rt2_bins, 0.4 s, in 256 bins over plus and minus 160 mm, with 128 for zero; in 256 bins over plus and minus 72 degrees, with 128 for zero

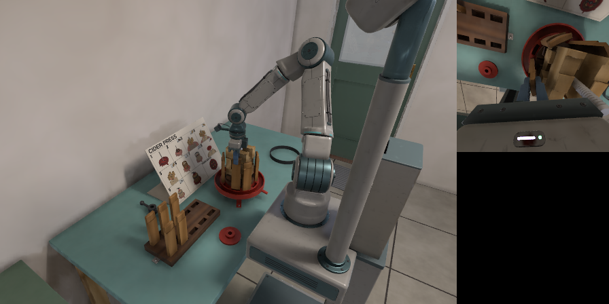R 415 -137 228, 0 0 -100, 30 -96 0, 11. Base. Camera -82 738 894, 45 -72 -53, -85 -53 1

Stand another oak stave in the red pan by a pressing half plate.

0 128 128 122 128 128 128 255 128 128 128
